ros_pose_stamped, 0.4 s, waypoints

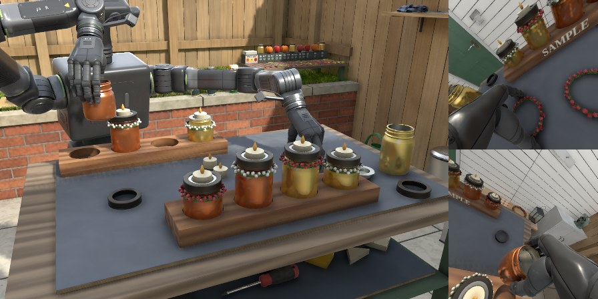R 433 -148 1076, 2 0 -100, 86 -50 2, 70, tips 15 6 125, 21 91 125, 4 91 125, -12 85 122, -28 87 109. L 702 302 882, 2 0 -100, -99 14 -2, 96, tips 15 12 123, 24 -105 124, 6 -107 125, -10 -40 66, -21 -39 60. Base. Camera 1361 -455 1290, -75 56 -36, 60 80 0
right_pose: {position: {x: 0.4327, y: -0.1476, z: 1.0765}, orientation: {x: 0.867, y: 0.498, z: 0.009, w: 0.007}}
right_gripper: {position: 0.0701}
right_thumb: {thumb_x: 0.0151, thumb_y: 0.0060, thumb_z: 0.1248}
right_index: {index_x: 0.0213, index_y: 0.0912, index_z: 0.1254}
right_middle: {middle_x: 0.0040, middle_y: 0.0910, middle_z: 0.1255}
right_ring: {ring_x: -0.0121, ring_y: 0.0853, ring_z: 0.1216}
right_little: {little_x: -0.0276, little_y: 0.0873, little_z: 0.1091}
left_pose: {position: {x: 0.7022, y: 0.3024, z: 0.8819}, orientation: {x: -0.656, y: 0.754, z: -0.007, w: 0.005}}
left_gripper: {position: 0.0960}
left_thumb: {thumb_x: 0.0150, thumb_y: 0.0121, thumb_z: 0.1230}
left_index: {index_x: 0.0242, index_y: -0.1053, index_z: 0.1245}
left_middle: {middle_x: 0.0064, middle_y: -0.1066, middle_z: 0.1250}
left_ring: {ring_x: -0.0097, ring_y: -0.0402, ring_z: 0.0657}
left_little: {little_x: -0.0210, little_y: -0.0393, little_z: 0.0596}
base: {forward: 0.0000, left: 0.0000, turn_left: 0.000}

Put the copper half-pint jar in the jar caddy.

right_pose: {position: {x: 0.3671, y: -0.1774, z: 1.0743}, orientation: {x: 0.926, y: 0.376, z: 0.003, w: 0.009}}
right_gripper: {position: 0.0552}
right_thumb: {thumb_x: 0.0169, thumb_y: 0.0373, thumb_z: 0.1204}
right_index: {index_x: 0.0204, index_y: 0.0710, index_z: 0.1246}
right_middle: {middle_x: 0.0042, middle_y: 0.0804, middle_z: 0.1245}
right_ring: {ring_x: -0.0121, ring_y: 0.0850, ring_z: 0.1216}
right_little: {little_x: -0.0276, little_y: 0.0875, little_z: 0.1093}
left_pose: {position: {x: 0.7026, y: 0.3021, z: 0.8814}, orientation: {x: -0.656, y: 0.754, z: -0.006, w: 0.005}}
left_thumb: {thumb_x: 0.0152, thumb_y: 0.0118, thumb_z: 0.1233}
left_index: {index_x: 0.0240, index_y: -0.1050, index_z: 0.1248}
left_middle: {middle_x: 0.0062, middle_y: -0.1060, middle_z: 0.1251}
left_ring: {ring_x: -0.0097, ring_y: -0.0407, ring_z: 0.0652}
left_little: {little_x: -0.0216, little_y: -0.0395, little_z: 0.0593}
base: {forward: 0.0001, left: 0.0002, turn_left: 0.000}
